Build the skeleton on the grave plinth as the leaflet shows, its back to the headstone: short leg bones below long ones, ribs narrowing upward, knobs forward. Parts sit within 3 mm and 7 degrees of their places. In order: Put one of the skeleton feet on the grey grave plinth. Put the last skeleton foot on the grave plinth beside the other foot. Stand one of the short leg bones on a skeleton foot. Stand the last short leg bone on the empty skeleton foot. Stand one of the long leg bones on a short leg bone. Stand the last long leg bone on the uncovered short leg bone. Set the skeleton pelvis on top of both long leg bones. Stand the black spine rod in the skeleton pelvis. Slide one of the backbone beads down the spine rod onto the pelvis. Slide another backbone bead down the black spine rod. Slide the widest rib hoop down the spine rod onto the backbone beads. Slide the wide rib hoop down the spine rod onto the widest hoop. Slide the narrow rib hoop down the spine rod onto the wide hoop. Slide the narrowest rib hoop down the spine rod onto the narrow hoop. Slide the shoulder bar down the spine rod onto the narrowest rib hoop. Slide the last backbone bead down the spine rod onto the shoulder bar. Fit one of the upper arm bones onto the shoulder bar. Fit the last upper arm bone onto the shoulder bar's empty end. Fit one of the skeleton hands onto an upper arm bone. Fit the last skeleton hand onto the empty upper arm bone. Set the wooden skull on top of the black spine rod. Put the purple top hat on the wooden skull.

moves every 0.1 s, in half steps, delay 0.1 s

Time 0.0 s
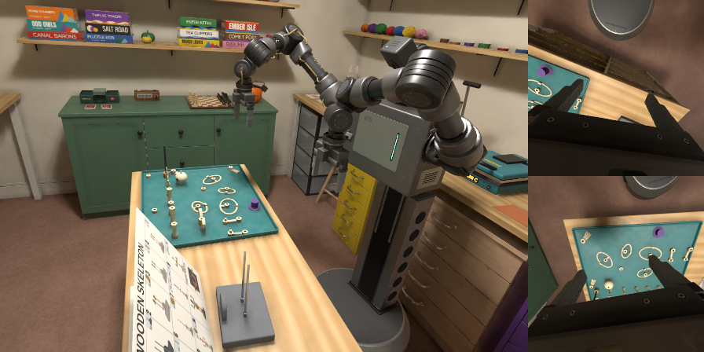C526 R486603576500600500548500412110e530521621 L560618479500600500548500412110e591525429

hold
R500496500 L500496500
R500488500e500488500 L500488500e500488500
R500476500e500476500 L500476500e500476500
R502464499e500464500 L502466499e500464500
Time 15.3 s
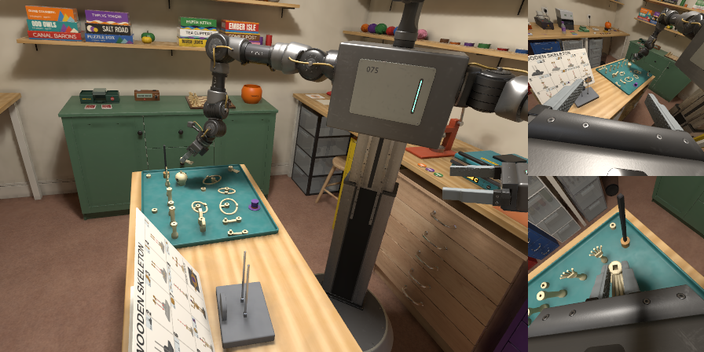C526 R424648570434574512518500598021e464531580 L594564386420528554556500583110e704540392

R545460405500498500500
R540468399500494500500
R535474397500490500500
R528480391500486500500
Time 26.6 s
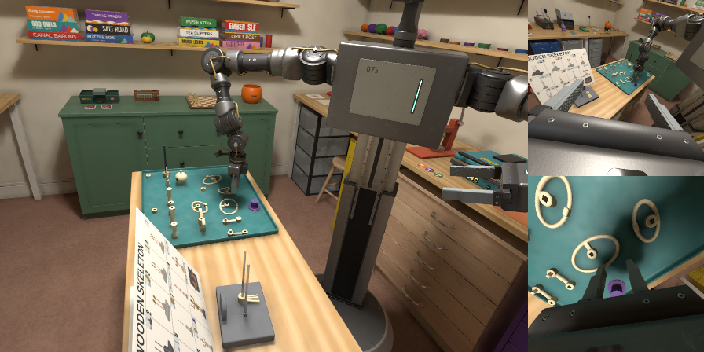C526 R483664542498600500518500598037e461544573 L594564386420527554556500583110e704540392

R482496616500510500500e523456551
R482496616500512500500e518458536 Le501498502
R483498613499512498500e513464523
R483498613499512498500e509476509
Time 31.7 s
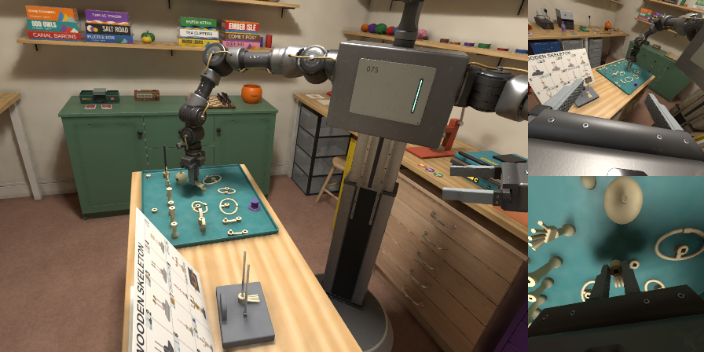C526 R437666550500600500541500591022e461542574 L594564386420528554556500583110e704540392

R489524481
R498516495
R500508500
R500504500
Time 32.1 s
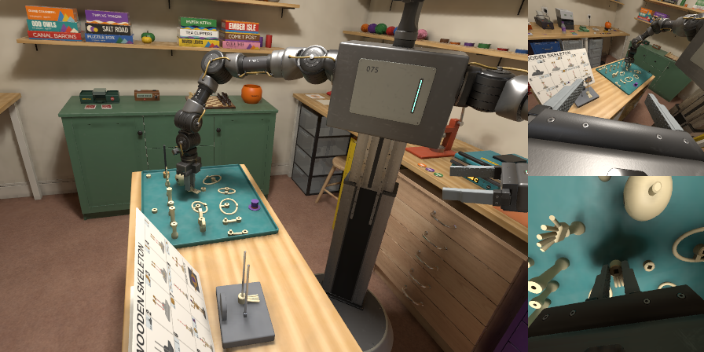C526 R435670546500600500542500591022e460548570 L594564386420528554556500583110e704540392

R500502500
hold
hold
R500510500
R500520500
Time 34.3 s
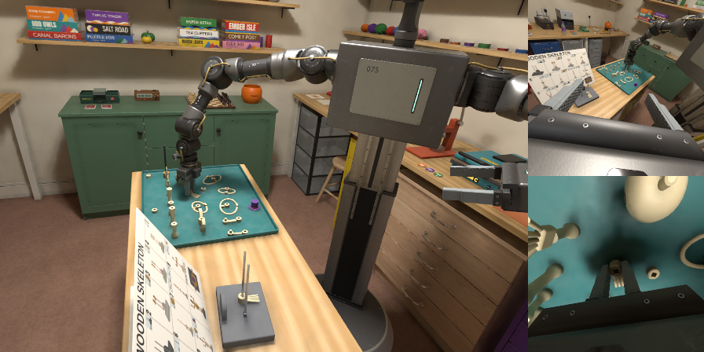C526 R435676547500600500542500591022e460553568 L594564386420528554556500583110e704540392

hold
hold
R500500500500500500510
R500500500500500500509
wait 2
R500496500500500500507
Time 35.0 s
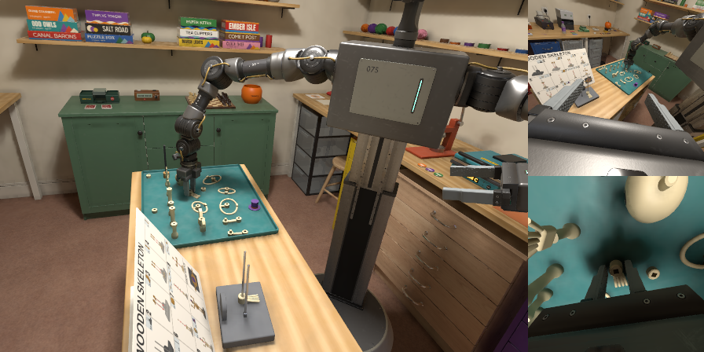C526 R435676547500600500542500591031e460553568 L594564386420528554556500583110e704540392

R500480500
R500464500501500502500
R500460500506498513500
R501466502511498524500
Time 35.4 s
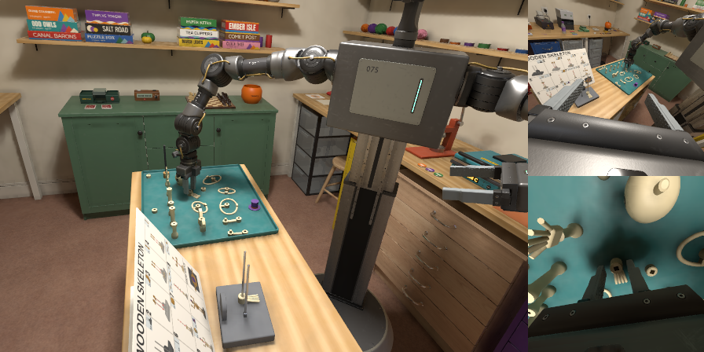C526 R435673547499600500542500591038e460550569 L594564386420528554556500583110e704540392

R501476502513496529500
R498484501514496531500
R500490500515496533500
R500490500515498533500
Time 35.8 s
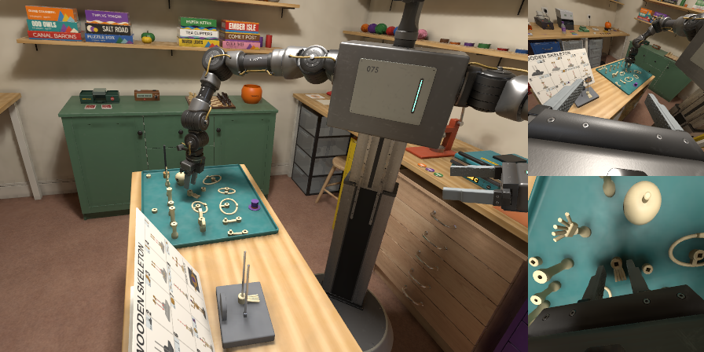C526 R435667547480598508539500592038e461546572 L594564386420527554556500583110e704540392

R500490500515496533500
R498490501513496534500
R500490500513496534500
R500492500512498532500
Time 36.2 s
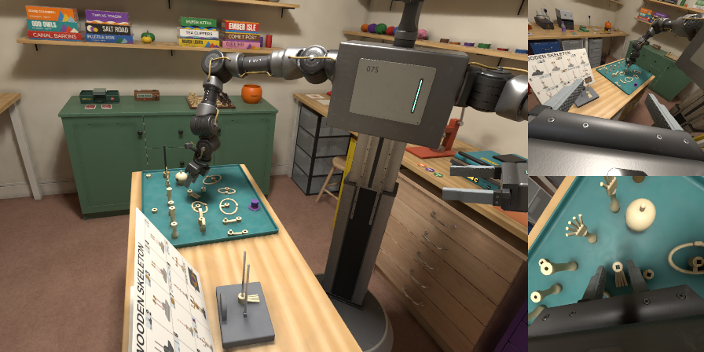C526 R435665547458589517537500593038e460549570 L594564386420528554556500583110e704540392

R502502499511498528500
R500510500509498525500
R500518500507498515500
R500520500503498507500
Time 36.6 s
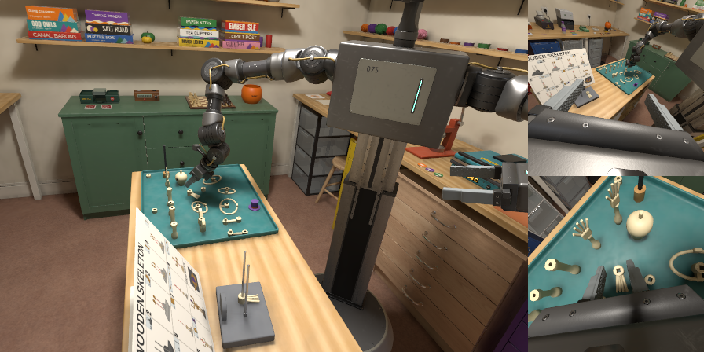C526 R435665547440577522535500593038e461556567 L594564386420528554556500583110e704540392

R498516501502500504500
R500508500
hold
hold
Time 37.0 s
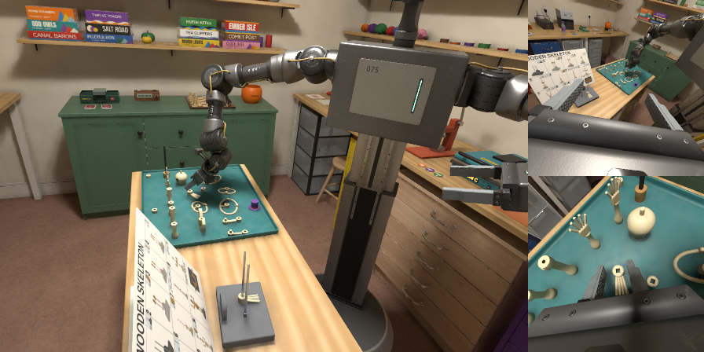C526 R434668547438575523535500594038e461560565 L594564386420528554556500583110e704540392

hold
R501520502
R499538503500498500500
R501542502
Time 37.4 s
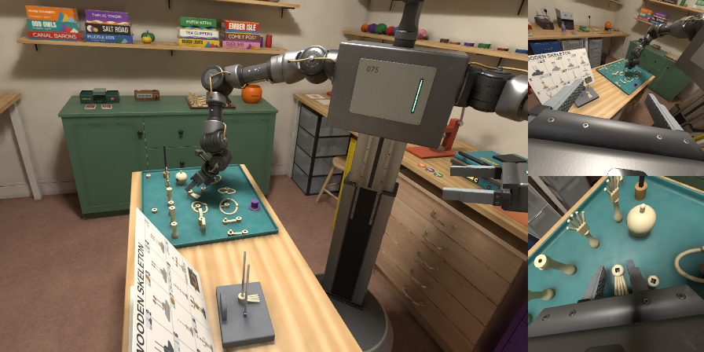C526 R435671547438575523535500594038e461561565 L594564386420528554556500583110e704540392

R500528500
R502516499
R500504500
hold
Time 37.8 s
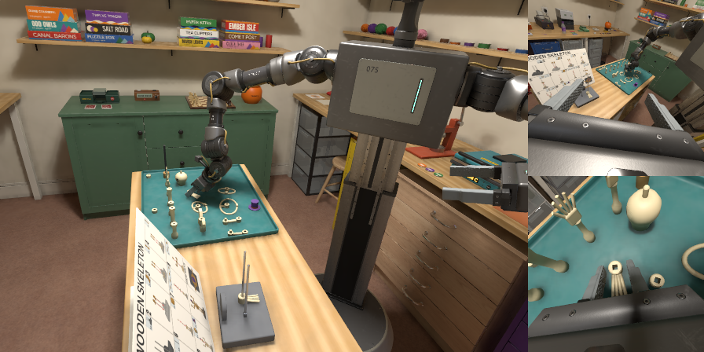C526 R434676547437574523534500594038e462565563 L594564386420528554556500583110e704540392

R500498500500500500475
hold
R500500500
hold
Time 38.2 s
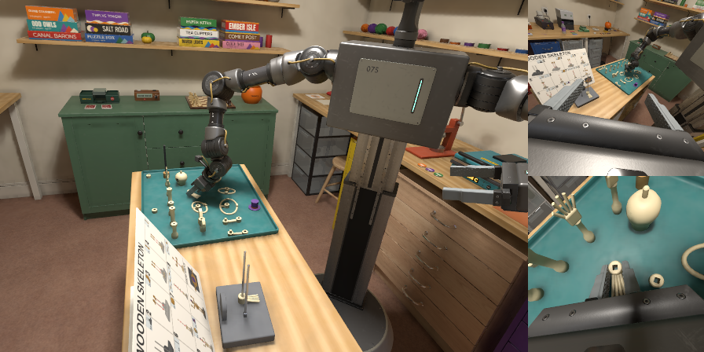C526 R435676547437575523534500594022e462565563 L594564386420528554556500583110e704540392

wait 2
R500478500
R503456492
R510444465500496500500
R524448432500492500500
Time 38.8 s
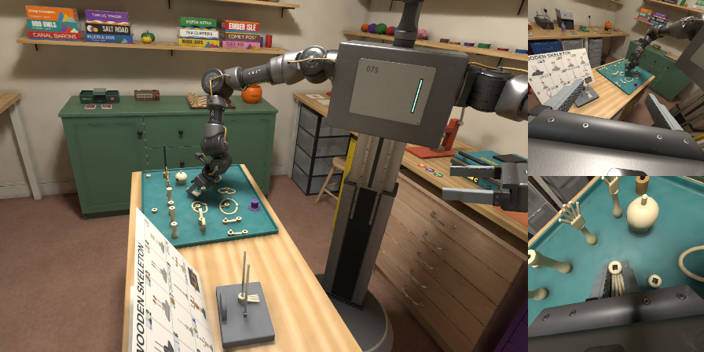C526 R435672547437575523534500594021e462562564 L594564386420528554556500583110e704540392

R532456411501488502500
R533466404501488502500e495538445
R526478422500490500500
R517486446500492500500
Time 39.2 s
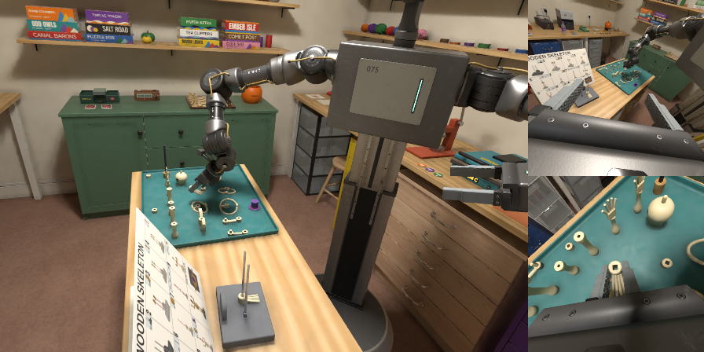C526 R441662530436575518527500596021e461565559 L594564386420528554556500583110e704540392

R513490461501494502500
R514490463501496502500
R516492462500496500500e494506443
R517492459499494498500e486478416
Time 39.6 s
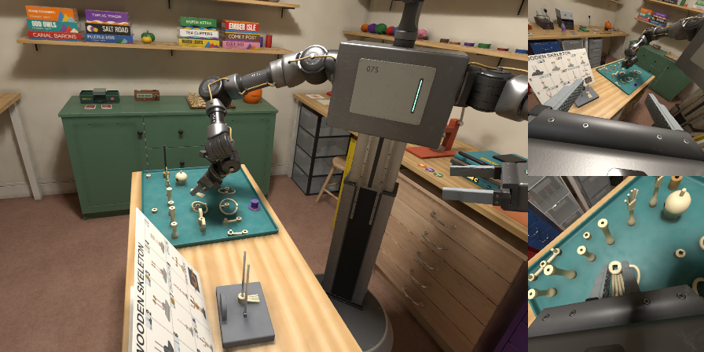C526 R444659521435574515522500597021e461570551 L594564387420528554556500583110e704540392

R514488458500494500500e479460395
R511486462502496499500e487460394
R511484462503496501500e492468405
R513486461502496499500e503474413
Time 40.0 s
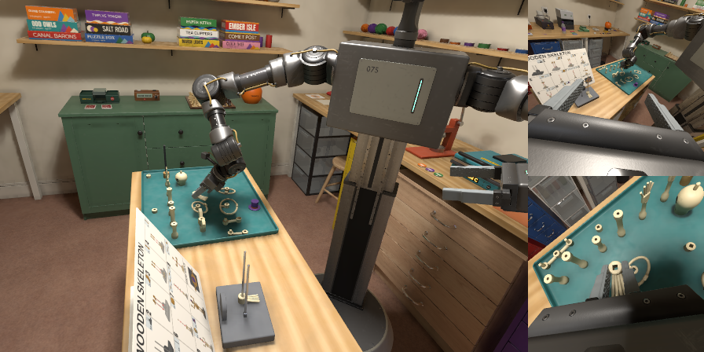C526 R447657512435575512518501598021e458564532 L594564386420528554556499583110e704540392

R518486452500494500500e507472405
R527480429500490500500e518466380
R534472406500488500500e530460363
R538466395503486501500e540460366
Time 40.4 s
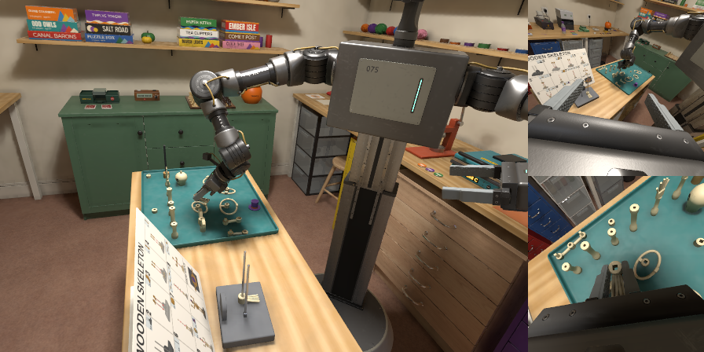C526 R451654502434575508513501599021e459558512 L594564387420528554556500583110e704540392

R540466394503486501500e542462384
R541468396500486500500e547464400
R539470401500486500500e551456404
R541470400500486500500e556450406
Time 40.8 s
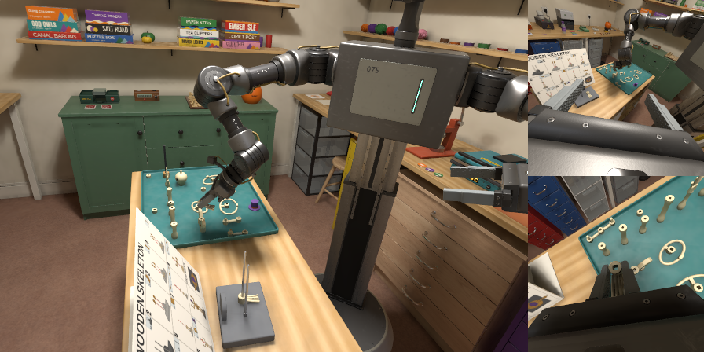C526 R459647480433574502503500600021e468550488 L594564386420527554556499583110e704540392

R542468400500488500500e562452415
R546468398500488500500e556458429
R547468400500486500500e553466443
R548468402500486500500e545474453
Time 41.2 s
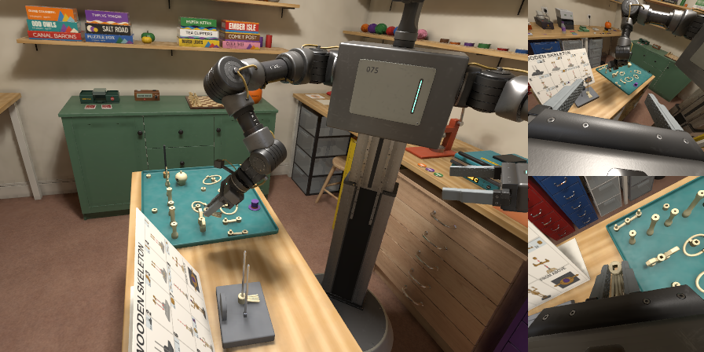C526 R467641459433574496494500600021e480540470 L594564386420528554556500583110e704540392

R549468405499488498500e546474457
R553468408500488500500e563468450
R554466405500488500500e573458447
R559466407500490500500
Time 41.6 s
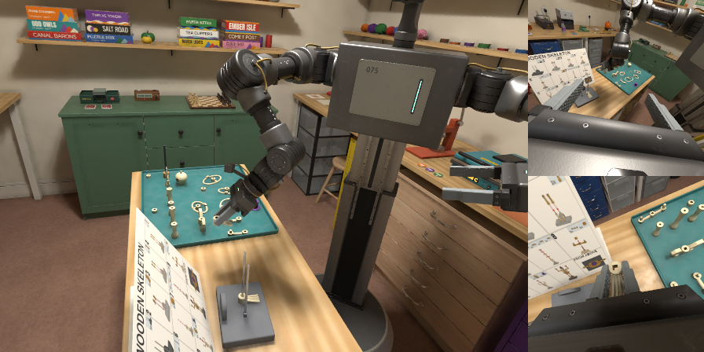C526 R477634439434574490485500599021e491534460 L594564386420528554556500583110e704540392

R563466410500490500500
R565468416498490501500
R566466418497490499500
R568466417499492498500
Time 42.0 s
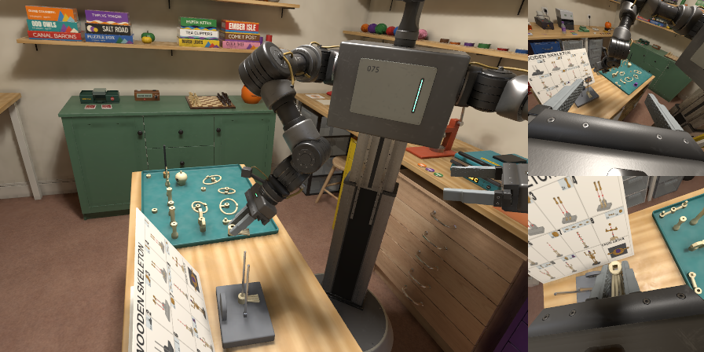C526 R490627420435574485478500597021e505529452 L594564386420527554556500583110e704539392

R565472420500492500500
R558486430500492500500
R546500446
R525514469498496501500
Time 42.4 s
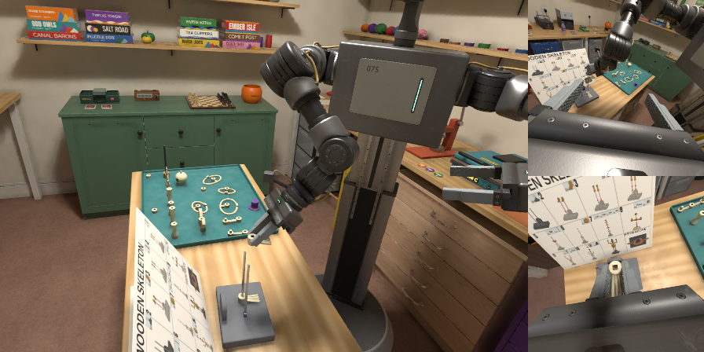C526 R504622404436575482472500596021e518528446 L594564386420527554556500583110e704539392

R510520489
R501514497
R500508500
hold
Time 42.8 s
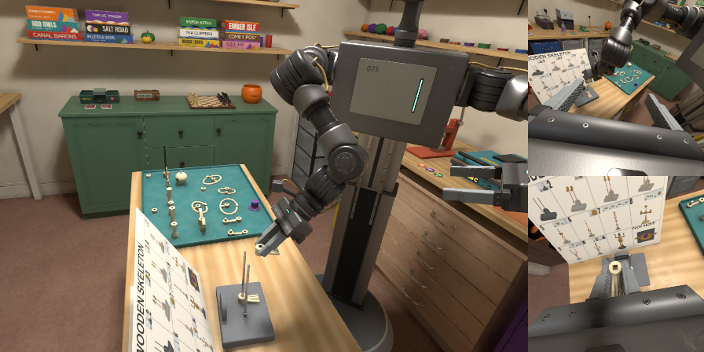C526 R507625400436574480471500596021e522531445 L594564386420528554556500583110e704539392

hold
hold
hold
R488500488e505500498
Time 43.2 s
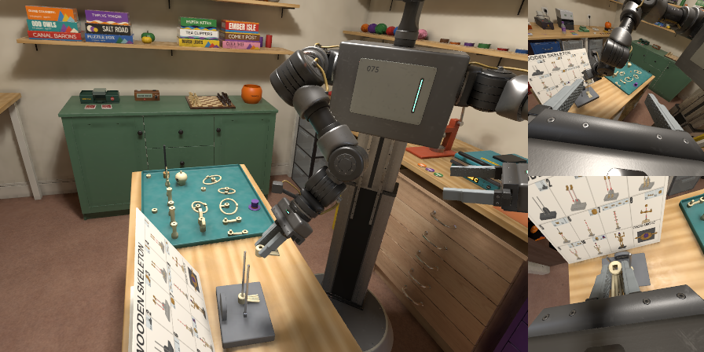C526 R507625400436574480470500596021e522532445 L594564386420527554556500583110e704539392

R477502478500502500500e505504498
R471502469
R473504470
R480510480500500500500
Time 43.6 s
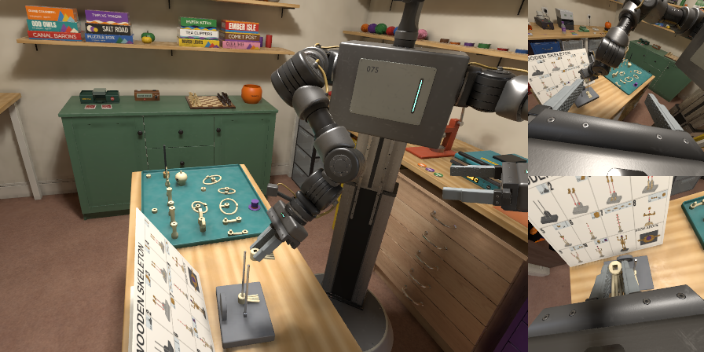C526 R504625396436574481471500596021e523533445 L594564386420528554556500583110e704540392

R490516493
R497516499500500500500
R500512500
hold
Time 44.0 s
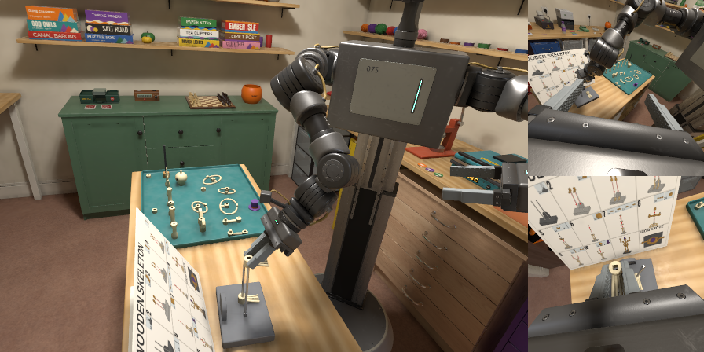C526 R501628393436574481472500596021e523536444 L594564386420528554556500583110e704540392

R500504500
hold
hold
hold
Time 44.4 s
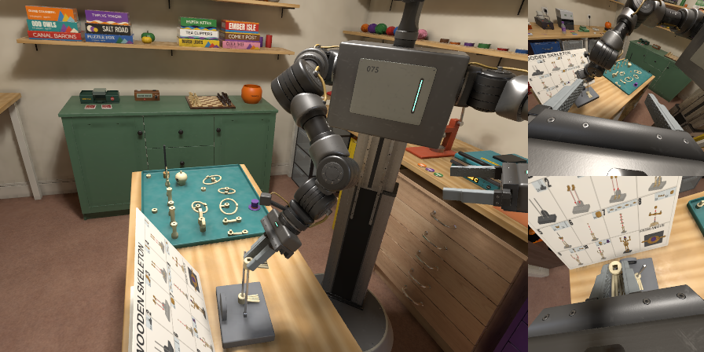C526 R501629393436574481472500596021e524537444 L594564386420528554556500583110e704540392

R501522502e500526500
R500548500e499554503
R500574500e501582506
R500586500e505590511
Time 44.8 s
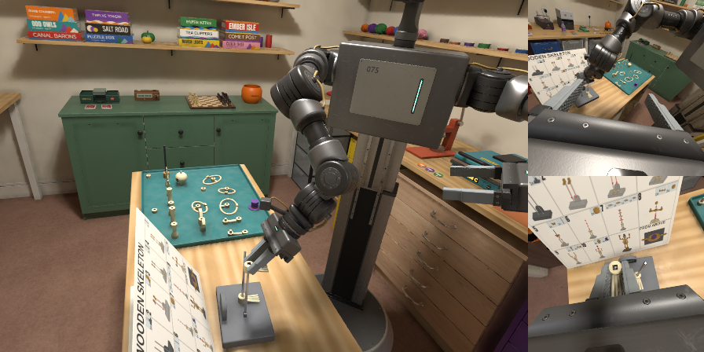C526 R501634393436574481472500596021e524542445 L594564386420528554556500583110e704540392

R500594500e511596515
R500592500e514596522
R502588499e520592524
R500584500e529584524
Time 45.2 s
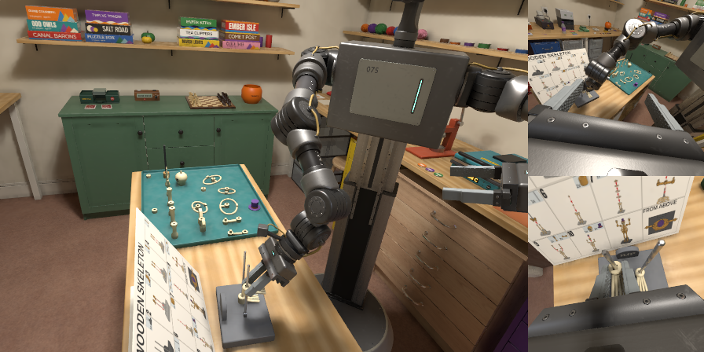C526 R501652393436574482472500596021e526561448 L594564386420528554556500583110e704540392

R500566500e529566520
R502546499e523546516
R502530499e516530510
R501520502e510520507
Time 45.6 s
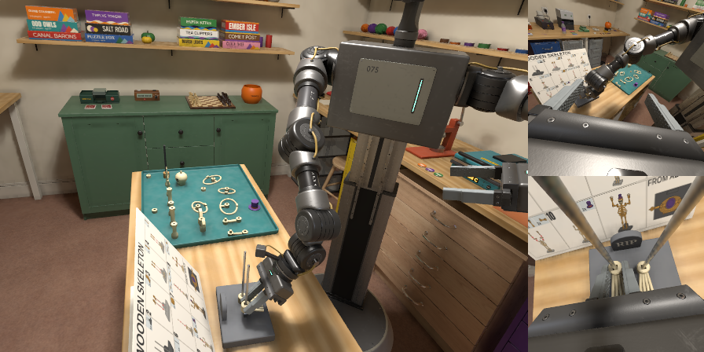C526 R501666393436574481472500596021e532576452 L594564386420528554556500583110e704540392

R500508500e503510503
R500506500
hold
hold
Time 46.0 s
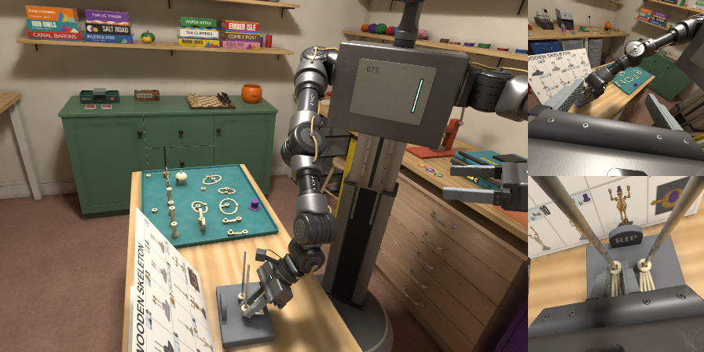C526 R501669393436574481472500596021e533578453 L594564386420528554556500583110e704540392

hold
R500504500
R500510500
R500512500
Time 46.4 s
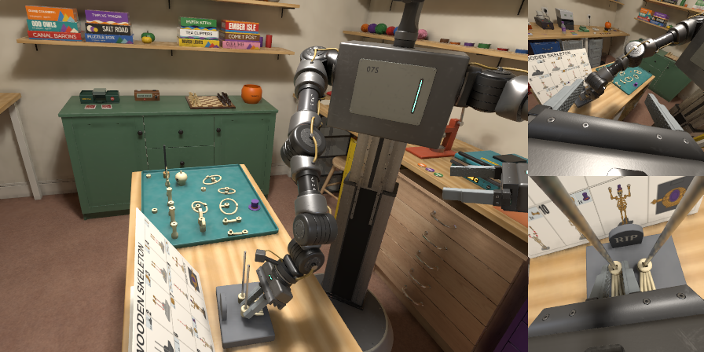C526 R501669393436574481472500596021e534579453 L594564386420528554556500583110e704540392

R500508500
hold
R500502500
hold
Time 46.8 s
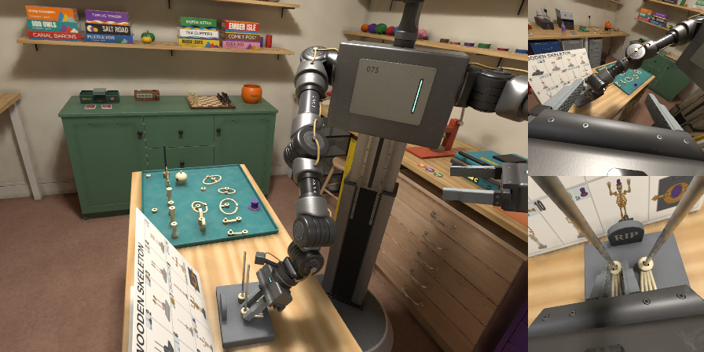C526 R501671393436574481472500596021e536580454 L594564386420528554556500583110e704540392

hold
R500500500500500500510
R500500500500500500509
hold
hold
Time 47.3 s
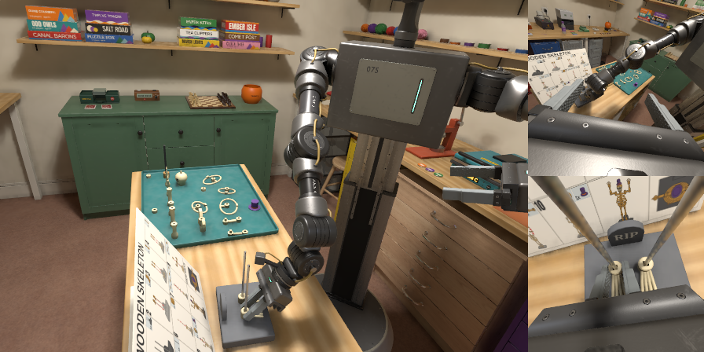C526 R501671393436574481472500596028e536580454 L594564386420528554556500583110e704540392

R503498501
R515484504
R529464511
R546442519
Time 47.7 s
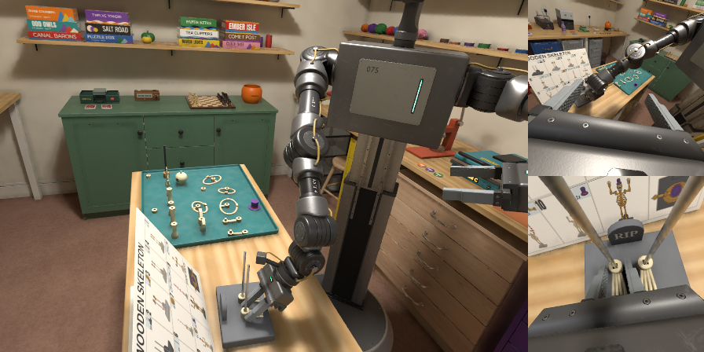C526 R502670393436574481472500596030e535579453 L594564386420528554556500583110e704540392

R553428529
R531428550501502497500
R495438570503504497500e424446501
R457454585502506495500e414440508
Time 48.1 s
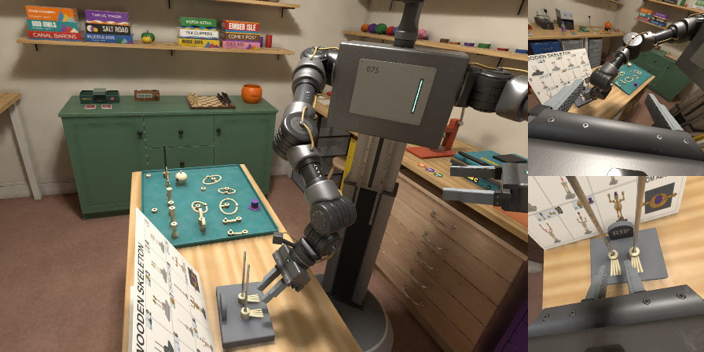C526 R511657399436575481471501596030e524570451 L594564386420527554556500583110e704540392

R438470592502508495505e415434512
R431478595504508494500e420432517
R432478592505506496500e430426516
R431476595505506496500e435426521
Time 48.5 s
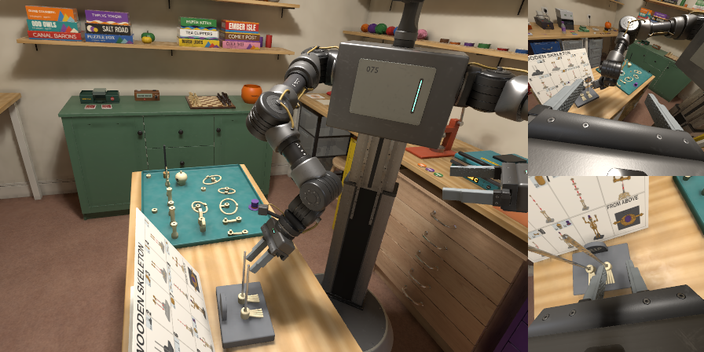C526 R501650417439577483475501597035e507557453 L594564386420528554556499583110e704540392

R433480594504508494500e430444534
R431482595504508494500e421462549
R430484593502508495500e416468558
R429486591502508495500
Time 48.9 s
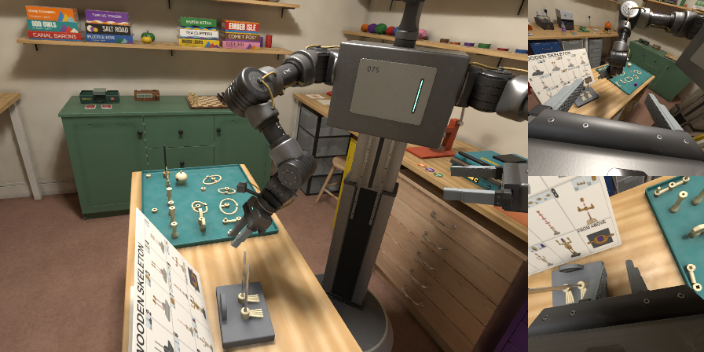C526 R487645436441580487479500598035e492545460 L594564386420527554556500583110e704540392

R428488589502508495500
R429490591502508495500e415490593
R428492589502508495500e417486599
R428498589502508495500e425490606
